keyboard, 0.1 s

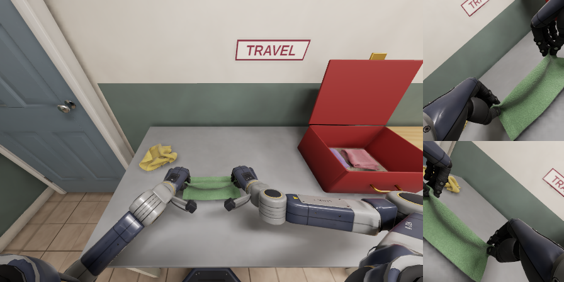R 100 527 328, -8 94 33, -22 -34 91, 0, tips 16 39 125, 23 53 127, 3 52 126, -12 47 122, -27 49 110. L -105 527 323, 8 94 33, -23 34 -91, 0, tips 16 -36 125, 22 -51 126, 3 -48 126, -13 -47 122, -28 -49 109. Base. Head 0 42. Camera 1405, 0 67 74, 100 0 0

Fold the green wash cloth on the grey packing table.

R> a1 f4 w5 i1 L> f5 w4 i1
